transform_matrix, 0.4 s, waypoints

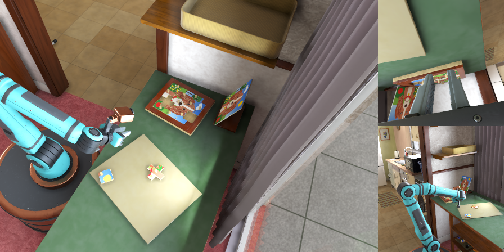R 495 56 91, 39 65 -65, -85 52 0, 22. Camera 783 -594 1239, 0 54 -84, 99 13 8
matrix: -0.338 -0.854 0.394 0.495 -0.551 0.520 0.653 0.056 -0.763 0.004 -0.646 0.091; gripper: 0.022

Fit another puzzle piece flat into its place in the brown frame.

matrix: -0.581 -0.453 0.676 0.423 -0.298 0.891 0.341 -0.105 -0.757 -0.003 -0.653 0.076
